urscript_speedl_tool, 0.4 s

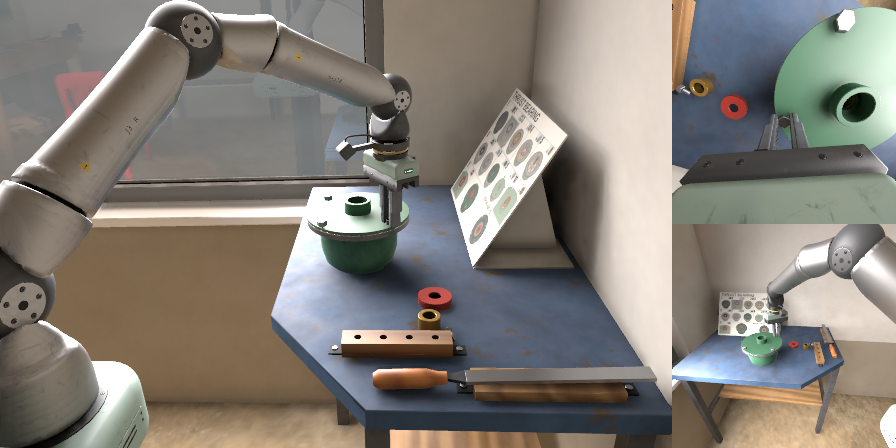R 79 429 964, 0 100 0, -48 0 88, 15. Camera 553, -2 41 91, 100 5 0

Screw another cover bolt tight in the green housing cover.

speedl(in_tool([0.001, 0.000, 0.001, 0.00, 0.00, 2.09]), a=5)
rq_move(255)
